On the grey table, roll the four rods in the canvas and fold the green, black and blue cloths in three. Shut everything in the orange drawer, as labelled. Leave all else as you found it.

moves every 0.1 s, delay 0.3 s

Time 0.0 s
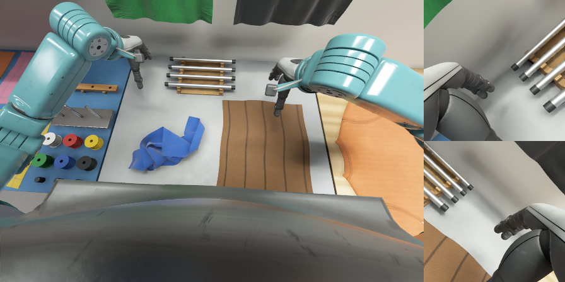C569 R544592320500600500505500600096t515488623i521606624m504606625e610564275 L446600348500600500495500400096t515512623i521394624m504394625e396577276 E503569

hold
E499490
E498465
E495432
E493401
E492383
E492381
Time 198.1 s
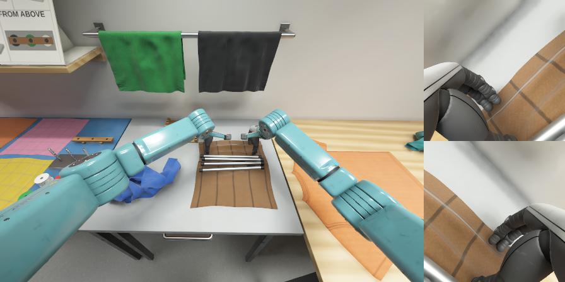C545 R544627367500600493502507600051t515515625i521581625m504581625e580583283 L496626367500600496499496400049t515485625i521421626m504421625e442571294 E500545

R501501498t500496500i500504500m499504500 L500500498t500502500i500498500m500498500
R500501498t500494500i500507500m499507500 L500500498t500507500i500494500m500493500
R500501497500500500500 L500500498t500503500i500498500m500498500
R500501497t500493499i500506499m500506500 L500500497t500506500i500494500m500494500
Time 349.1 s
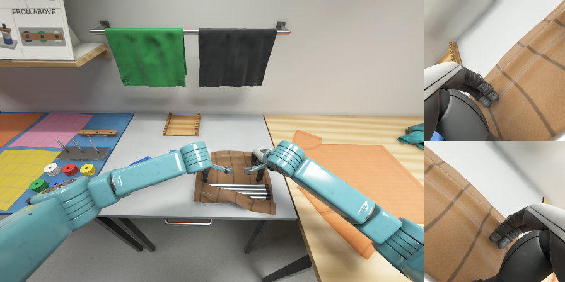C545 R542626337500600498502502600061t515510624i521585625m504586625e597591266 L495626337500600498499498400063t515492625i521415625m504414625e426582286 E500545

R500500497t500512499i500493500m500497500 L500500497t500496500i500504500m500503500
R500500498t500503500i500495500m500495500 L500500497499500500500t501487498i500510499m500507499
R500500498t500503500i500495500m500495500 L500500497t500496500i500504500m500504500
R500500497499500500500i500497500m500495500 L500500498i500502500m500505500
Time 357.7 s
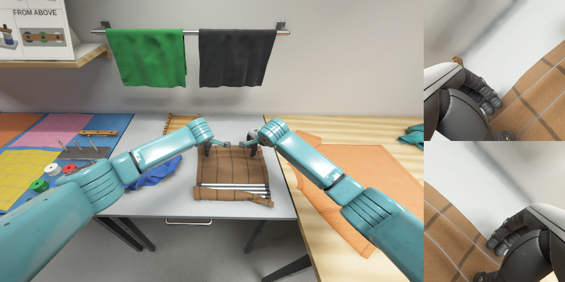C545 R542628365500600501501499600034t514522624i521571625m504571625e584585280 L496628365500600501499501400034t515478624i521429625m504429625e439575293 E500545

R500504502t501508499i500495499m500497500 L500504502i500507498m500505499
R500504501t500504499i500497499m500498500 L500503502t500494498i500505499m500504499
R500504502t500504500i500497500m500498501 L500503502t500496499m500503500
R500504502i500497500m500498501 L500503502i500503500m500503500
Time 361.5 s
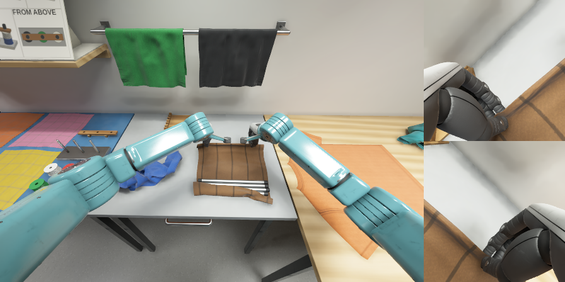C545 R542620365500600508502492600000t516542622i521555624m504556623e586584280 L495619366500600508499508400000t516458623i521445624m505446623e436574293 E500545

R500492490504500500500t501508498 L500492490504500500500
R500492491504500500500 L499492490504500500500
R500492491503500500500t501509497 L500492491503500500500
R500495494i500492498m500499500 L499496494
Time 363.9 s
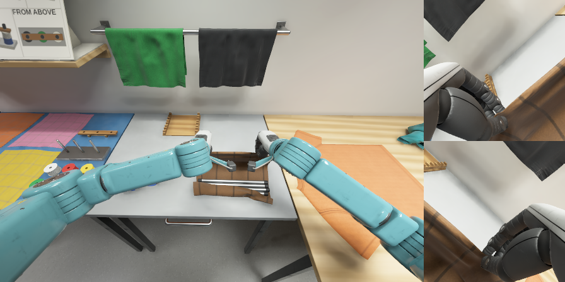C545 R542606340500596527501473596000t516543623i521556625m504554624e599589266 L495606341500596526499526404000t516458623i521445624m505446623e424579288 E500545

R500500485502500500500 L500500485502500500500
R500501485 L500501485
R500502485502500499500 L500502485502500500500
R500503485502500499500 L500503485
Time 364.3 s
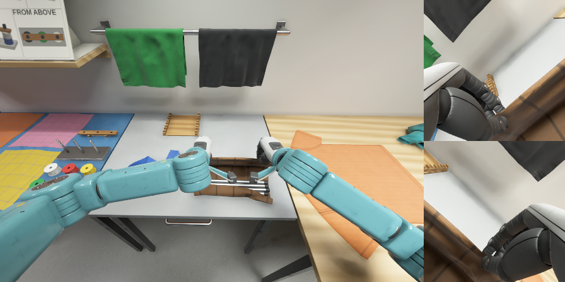C545 R541606334500596529501471596000t516543623i521556625m504554624e602590262 L495606334501596530499530405000t516458623i521445624m505446623e422580287 E500545

R500505485502500500500 L499505485502500500500
R500506486502500500500 L499506485502500500500e498504497
R500506486502500500500 L500506486502500500500
R500507486502500500500 L500506486502500501500
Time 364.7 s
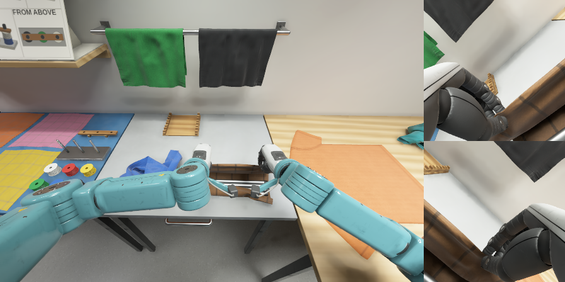C545 R541607327501595533501467595000t516543623i521556625m504554624e603592258 L495607328501595532499532405000t516458623i521445624m505446623e422583285 E500545

R500507486502500500500e506500489 L500507486502500500500
R500507486502500500500 L500507486502500500500
R500508487502500500500 L499508487502500500500
R500509488503500500500 L500509488503500500500
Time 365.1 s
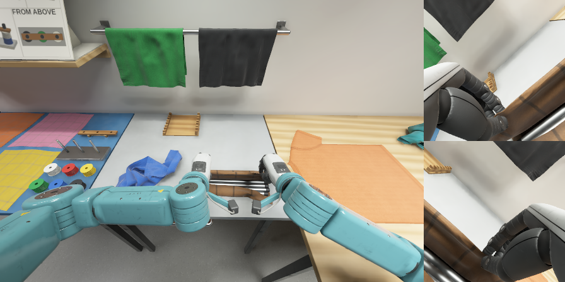C545 R541609321501593536501464593000t516543623i521556625m504554624e605593252 L495609322500593535498535407000t516458623i521445624m505446623e421585283 E500545

R500510488503500500500 L500510488
R501511489502500500500 L500511489502500500500
R500512489502500500500 L500512489503500500500
R500511490503500500500 L499511490503500500500
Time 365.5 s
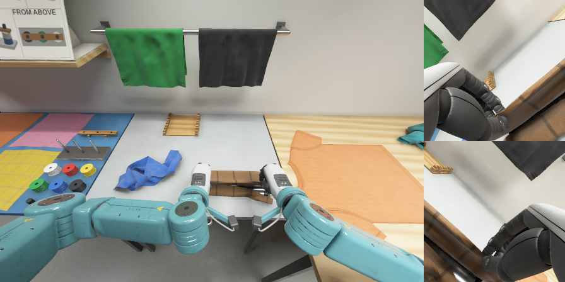C545 R541613316501592539501461592000t516543623i521556625m504554624e607594247 L495613316501592539499539408000t516458622i521445624m505446623e421588280 E500545

R500507494 L499507494e500502498
L500503498e501499501
hold
hold
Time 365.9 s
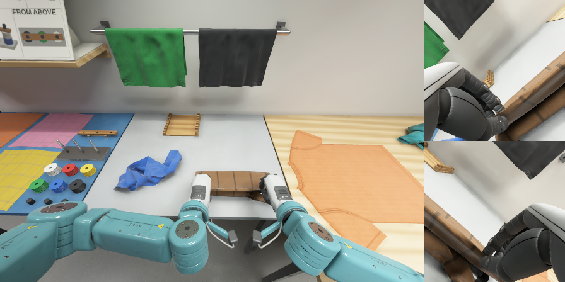C545 R541617311500591543501457591000t516543623i521556625m504554624e608595241 L494617312501591542498542409000t516458622i521445624m505446623e421591277 E500545

hold
B491500500
B477500500
B465500499
B462501499
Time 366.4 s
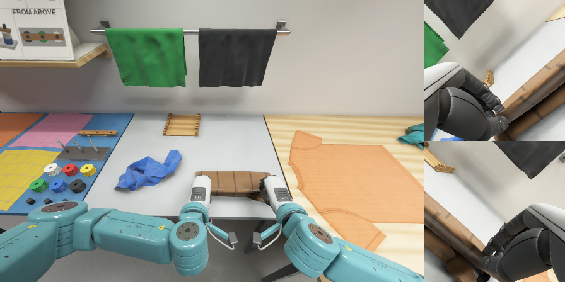C545 R541618311500590543501457590000t516543623i521556625m504554624e608595240 L495618312501591542499542409000t516458622i521445624m505446623e421591277 E500545

B471501499
R500501501 B488500500
hold
hold
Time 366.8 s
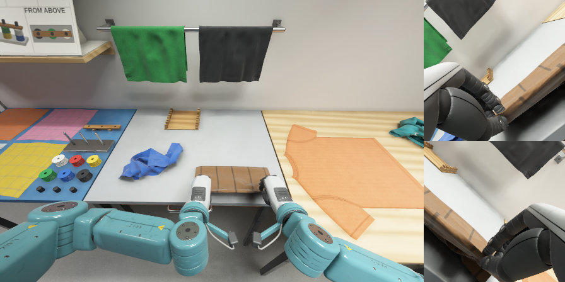C545 R541617312500590543501457590000t516543623i521556625m504554624e608595241 L495618312501591542499542409000t516458622i521445624m505446623e421591278 E500545

hold
hold
hold
hold
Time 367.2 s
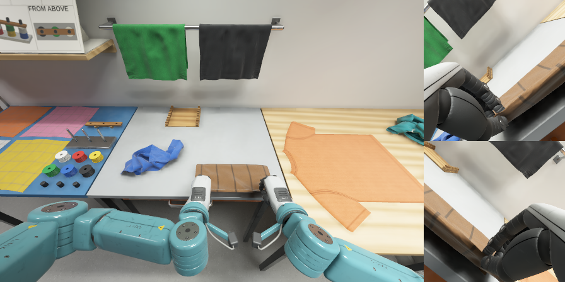C545 R541618311500591542501458591000t516543623i521556625m504554624e608595240 L495618312501591542499542409000t516458622i521445624m505446623e421591277 E500545

R500504499 L500504499
R500508498 L500508498
R500510497 L499510498
R499510498 L499510498
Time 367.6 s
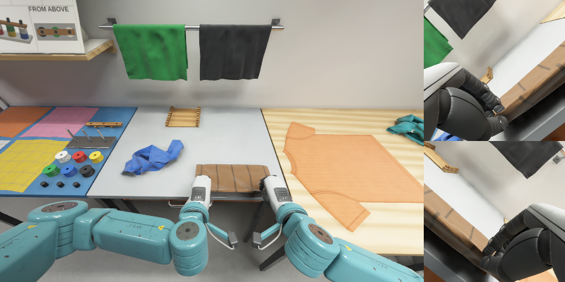C545 R541618311500590543501457590000t516543623i521556625m504554624e608595240 L495618312501591542499542409000t516458622i521445624m505446623e421591277 E500545

R500510498 L500509498
R500508498t501510496 L500509498m500501500
R500507498t500505498i500494498m500501500 L500507498t501495498i500504498m500499500
R500505499t500494501i500502500m500506501 L499505499t500505500i500497500m500494501
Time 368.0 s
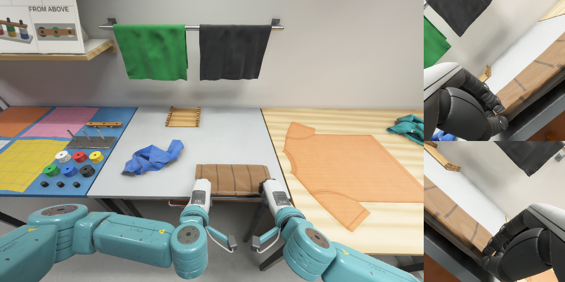C545 R541621310501590543501457590000t516543623i521556625m504554624e608596239 L494621311501591542499542409000t516458622i521445624m505446623e421592276 E500545

R500503499t499487501i500508500m500509501 L499503499t500512502i500492501m500491502
Rt499486501i500509500m500508501 Lt499513502i500491501m500492501
Lm500495501
Rt500496500i500502500 Lt500503500
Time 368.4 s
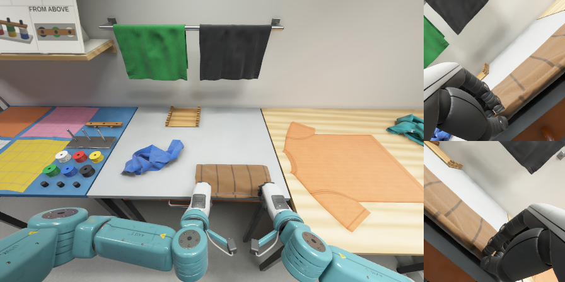C545 R541625310500590543501457590000t516542623i521556625m504556624e608596237 L494624310501591542499542409000t516459622i521444624m505444624e420593274 E500545

hold
R500499500499500500500 L500499500
R500497500497500500500 L500497500498500500500
R500494500496500500500 L500494500496500500500
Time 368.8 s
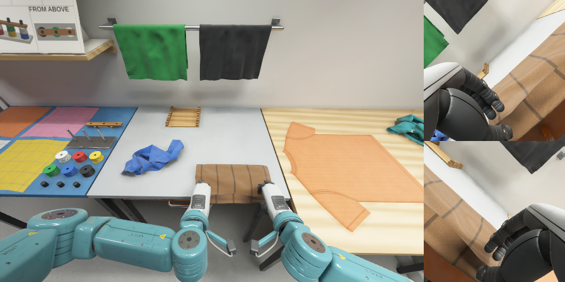C545 R541625310501590543501457590020t515529624i521565625m504564625e608596237 L494625310501591542499542409020t515471624i521436625m504436625e420593274 E500545

R500492500494500500500 L500492500493500500500
R500491501491500500500 L500490500491500500500e502494508
R500490504490500500500 L501490503490500500500e503492509
R500491507490500500500 L501491508490500500500
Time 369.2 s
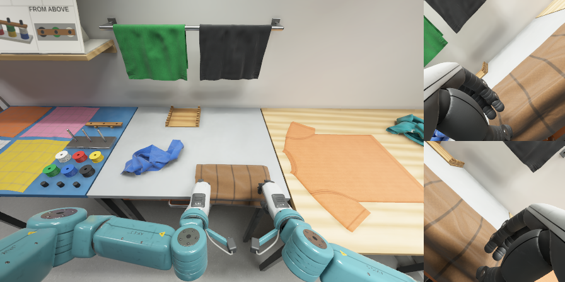C545 R541624309500592539501461592020t515529624i521564625m504564625e608596238 L494624310501592540498540408020t515470624i521435625m504436625e420593275 E500545

R500492513488500500500 L500492513488500501500
R500493518486500500500 L500493518487500501500
R500494522486500500500 L500495522486500500500
R500496523487500500500e490493530 L500496524487500500500
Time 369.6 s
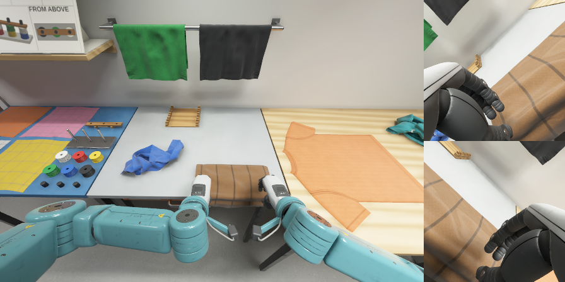C545 R541620310500596526501474596020t515529624i521564625m504564625e607595245 L494620311501596526499526404020t515470624i521435625m504436625e421590278 E500545

R500498522490500500500 L500498522491500500500
R500500520495500500500 L500500520495500499500
R500503517 L500502517
R500504515 L500504515500500500500
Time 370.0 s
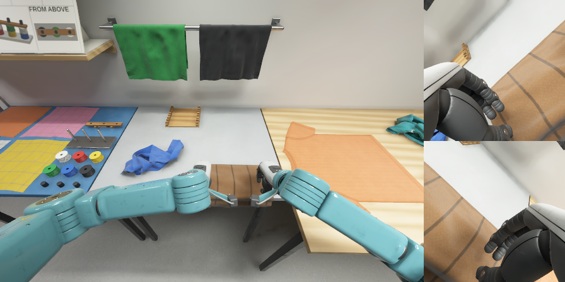C545 R541618318500600506501494600020t515529624i521564625m504564625e602593257 L494618319500600506499506400020t515470624i521435625m504436625e423586282 E500545

R501504515 L501505515
R501504514 L500504514e501495504
R500503509 L500502509
hold
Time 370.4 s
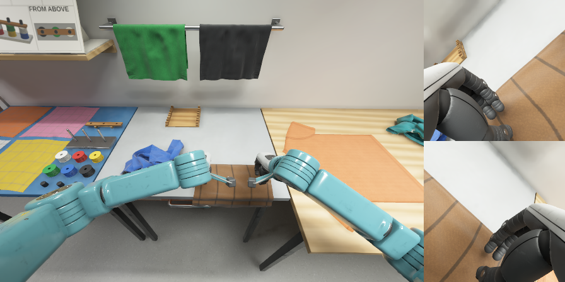C545 R541618326500600501501499600020t515529624i521564625m504564625e599592262 L495618327500600501498501400020t515470624i521435625m504436625e424584284 E500545

hold
hold
hold
hold
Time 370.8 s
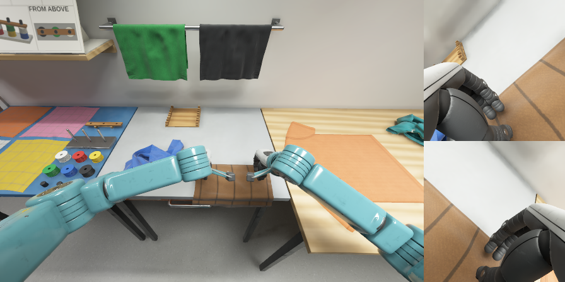C545 R541620330500600502501498600020t515529624i521564625m504564625e598592263 L495620331500600502499502400020t515470624i521435625m504436625e424583285 E500545

hold
hold
R495502498 L499502498
R491503496 L498504496
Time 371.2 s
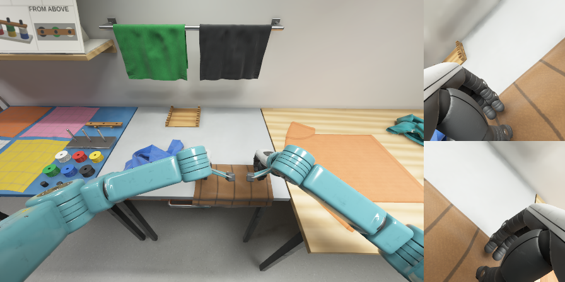C545 R541620330500600502501498600020t515529624i521564625m504564625e598592263 L495619331500600502499502400020t515470624i521435625m504436625e424583285 E500545

R492505496499500501500 L498505496
R496506498 L499505498
R499506500500500500500 L500505499
R499505500 L500506500
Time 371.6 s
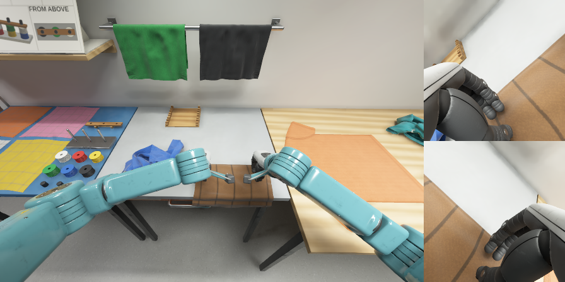C545 R539620329500600502501498600020t515529624i521564625m504564625e597593263 L494621329500600502499502400020t515470624i521435625m504436625e424584284 E500545

R500505501 L500505501
R500504502 L500504502
R500502505 L500502504
R500501507 L500501507
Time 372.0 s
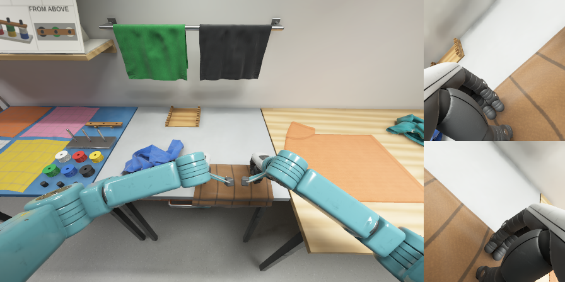C545 R538623329500600501501499600020t515529624i521564625m504564625e596594263 L494623329500600502499502400020t515470624i521435625m504436625e423585283 E500545

R500500508 L500501509
R500500508 L500501508m499499500
R500500508 L500501508
R500500508i500501501 L500501508t500495499i500502500m500502500
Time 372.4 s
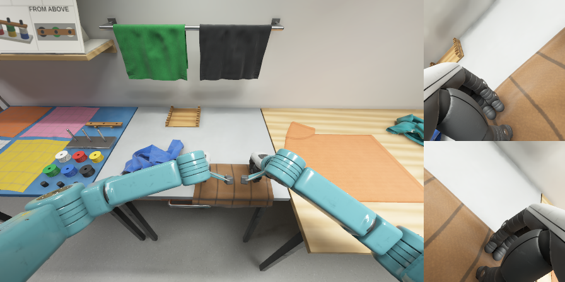C545 R538624331500600501501499600020t515529624i521564625m504564625e596594263 L494624331500600502499502400020t515470624i521436625m504436625e424585284 E500545

R500501509 L500501508t501490498i500505499m500504499
R500501509m500501500 L500501508t501487496i500507498m501505498
R500500508 L500501508t500504501i500497501m500498501
R500500508 L500501508i500494502
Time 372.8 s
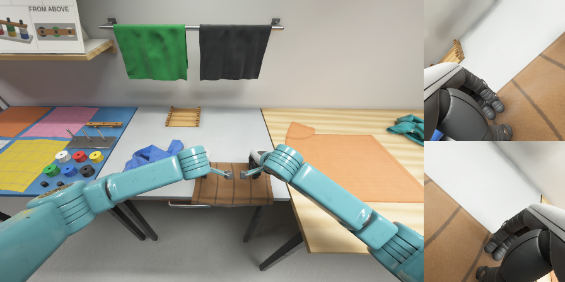C545 R538624334500600501501499600020t515529624i521565626m504564625e594593265 L494624335500600502499502400016t515468623i521437625m504437625e424584284 E500545

R500500508i500500499 L500500508t499510503i500492503
R501500508 L500500509i500495501m500497501
R501501508 L500501509
R500501508 L500502508m500498500
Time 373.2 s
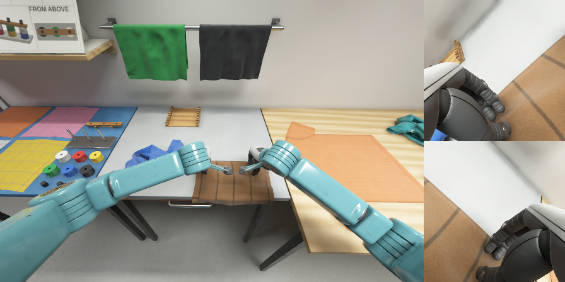C545 R538624338500600502501498600020t515529624i521564626m504565625e593593267 L494624338500600502498502400016t516468624i521437625m504437625e425583285 E500545

R499500508t501506499i500496499m500498499 L500502508m500499500
R500500508t501512497i500493498m500496499 L500502508
R500501509t501514496i500491497m500495498 L500501508
R500500509t501509497i500494499m500496499 L500501508i500500501
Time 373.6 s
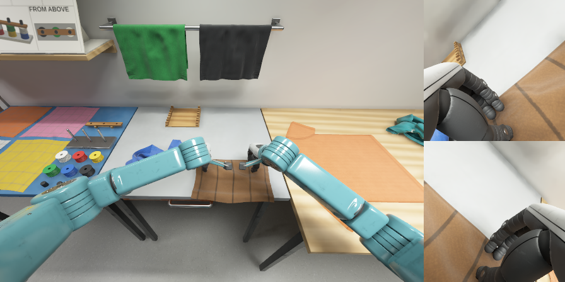C545 R538624341500600501501499600020t515529624i521564625m504565625e592592268 L494623342500600502499502400021t515471624i521434626m504435625e426582286 E500545

R500500508t499490503i500506502m500503501 L499502508i500501500m500501500
R501500508 L499502508
R500500508i500507502 L500502508
R500500508 L500502509e503495503
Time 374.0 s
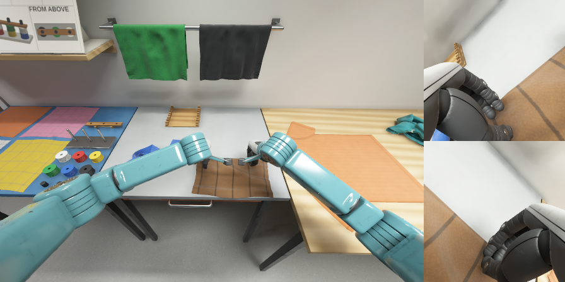C545 R538624345500600501501499600001t516542620i521556623m504560623e591591270 L494623345500600502499502400021t515471624i521434626m504435625e428581287 E500545

R500501508t500496501 L500502509i501500500m500499500e502495504
R500501508 L500502508
R500500508t500499500e499496505 L499501508i500501500
R500500509 L499502508
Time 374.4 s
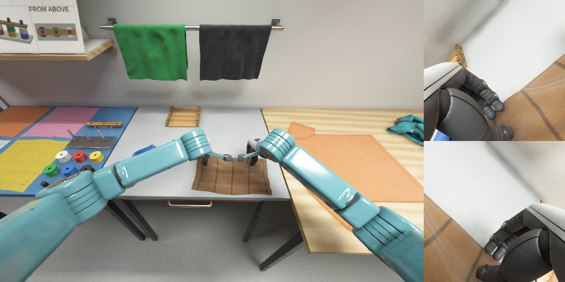C545 R538624349500600501501499600019t515530624i521564625m504564625e589591272 L494624349500600502499502400020t515471624i521435626m504436625e429580288 E500545

R500500509 L500502508
R500500508 L500502508
R500500508t500501500 L500502508
R500501508 L500501508
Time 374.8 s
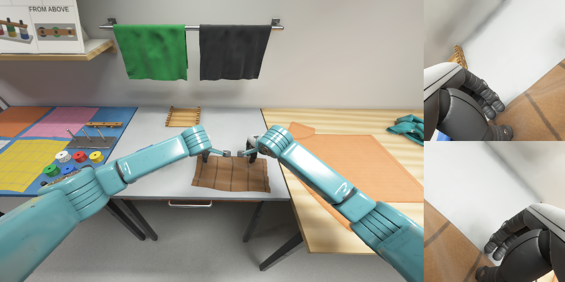C545 R538624352500600501501499600020t515529624i521564625m504564625e588589274 L494624352500600502499502400020t515471624i521436626m504435625e430579289 E500545

R500501508 L500500508
R500501508 L500501509
R500501508 L500501509
R500501508 L500501508
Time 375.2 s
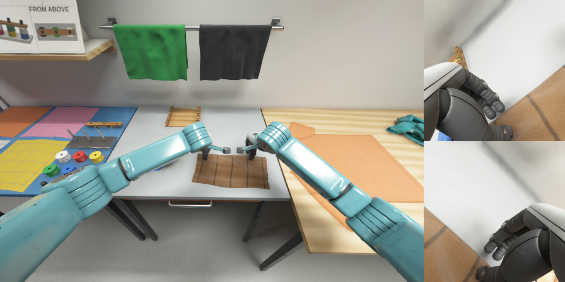C545 R538624356500600501501499600019t515529624i521564625m504564625e587588276 L494624356500600502499502400020t515471624i521436626m504435625e432578290 E500545

R500500509 L500502508
R500500509 L500502508
R500500508 L499502508
R500500507 L500502508
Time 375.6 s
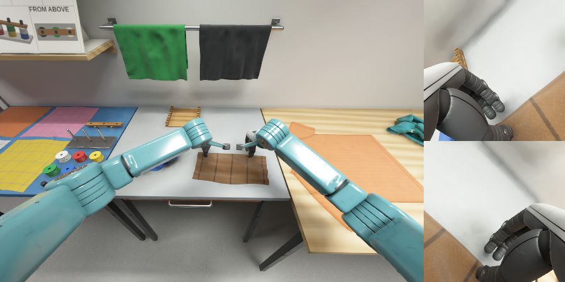C545 R538624359500600501501499600019t515530624i521564625m504564625e585587278 L494623359500600502498502400020t515471624i521436626m504435625e434577291 E500545

R500501505 L500501505
R500501502
hold
Rt500499500
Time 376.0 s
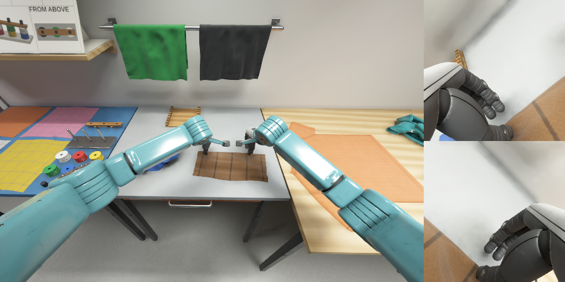C545 R538624362500600501501499600019t515530624i521564625m504564625e583586280 L495624363500600502499502400020t515471624i521436626m504435625e436576292 E500545

R500501501 L500501501
R501498503499500500500 L500498504499499500500
R501496505t501500500 L500496507498499500500t499499500
R500497508 L500497511
R500499509500500500500 L500499512
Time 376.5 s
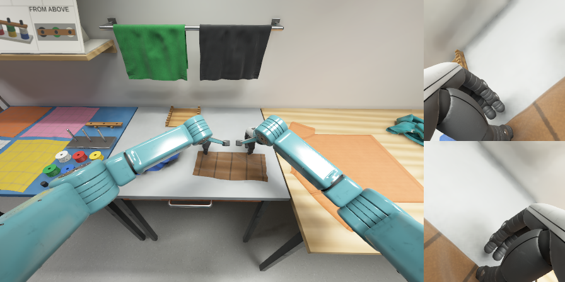C545 R538624362500600501501499600020t515529624i521564625m504564625e583586280 L494624363500600502499502400020t515471624i521436626m504435625e436576292 E500545

R500501509 L500501513t501500500
R500503508t499500500 L501503512t501501500
R500505506 L500505508
R500507503 L500507503
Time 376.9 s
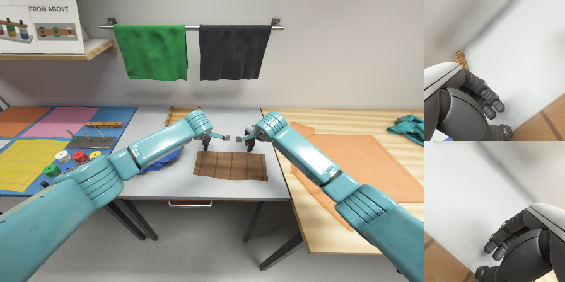C545 R539623365500600500501500600020t516529624i521564625m504564625e581584282 L494623367500600500499500400020t514470624i521436626m504435625e439573293 E500545

R500508500 L500509501
R500508499 L500509500
R500506497 L500506497
R500504494 L500504493
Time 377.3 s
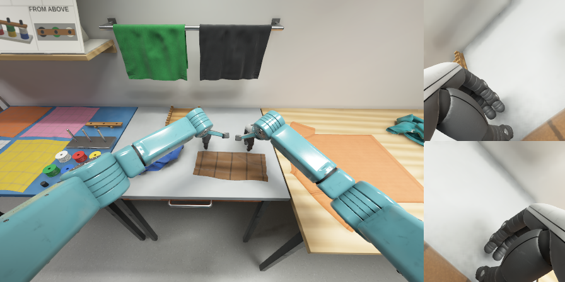C545 R539625368500600500501500600020t515529624i521564625m504564625e579584283 L494625370500600500499500400020t515471624i521436626m504435625e443572294 E500545

R500502492 L499502491
R500501491 L499501489
R500500490 L500500489
R500500489 L500500489
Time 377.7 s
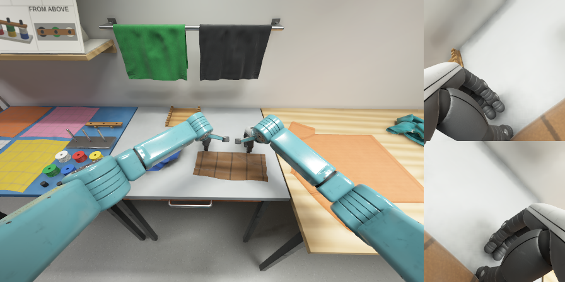C545 R539627366500600500501500600020t515529624i521564625m504564625e580585281 L495627369500600500499500400021t515471624i521436626m504435625e442574293 E500545

R500501490 L500500489e491502499
R500500490t501500500 L500501489t499500500e491501499
R500500490 L500500489
R500500490 L500500488
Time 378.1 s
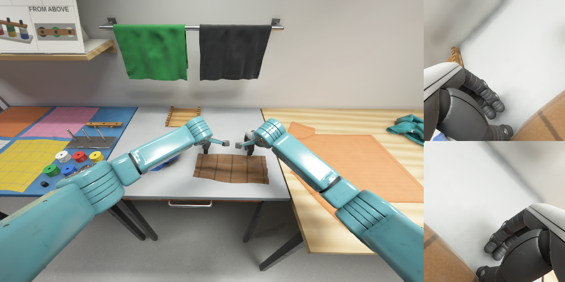C545 R539627362500600501501499600020t515529624i521564625m504564625e582587279 L494627365500600500499500400020t515471624i521436626m504435625e439576291 E500545

R500500490e507500496 L500501489
R500501490 L500500489t500501500
R500501490 L500500489
R500500490 L500501489
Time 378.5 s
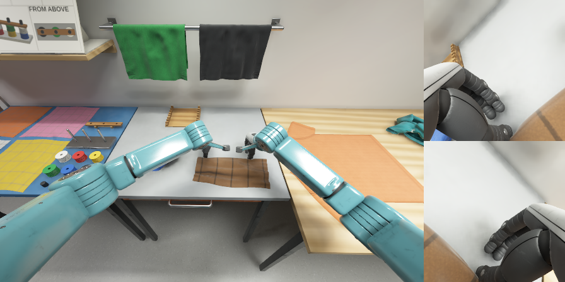C545 R538627358500600501501499600019t516529624i521564625m504564625e584589277 L494627360500600500499500400020t515470624i521436626m504435625e435577291 E500545

R500500490t499499500 L500501489
R500500490 L500500489
R500501490 L500500489
R500500490 L500500489
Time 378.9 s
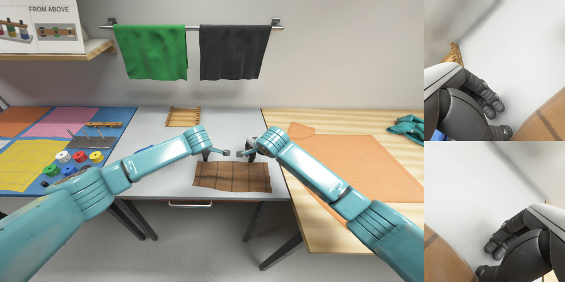C545 R538628354500600500501500600019t516530624i521564625m504564625e587589275 L494628355500600500500500400020t515471624i521436626m504435625e433579289 E500545

R500500490 L500501489t501501501
R500500491 L500500490
R500496494 L500496493
R500491498 L500492497
